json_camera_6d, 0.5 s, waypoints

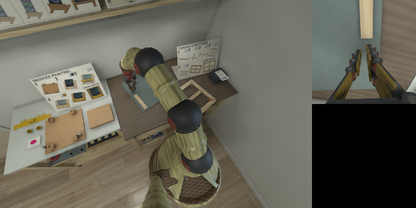R -203 -132 1032, 0 48 88, -78 55 -30, 12. Base. Camera 911, 0 -47 -88
{"arm": {"position": [-0.203, -0.132, 1.032], "rotation": [0.625, 0.683, -0.377, -0.780, 0.550, -0.297], "gripper": 0.012}, "base": [0.000, 0.000, 0.000]}

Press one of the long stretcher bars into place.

{"arm": {"position": [-0.202, -0.124, 1.045], "rotation": [0.629, 0.684, -0.369, -0.778, 0.555, -0.296], "gripper": 0.012}, "base": [0.000, 0.001, 0.000]}
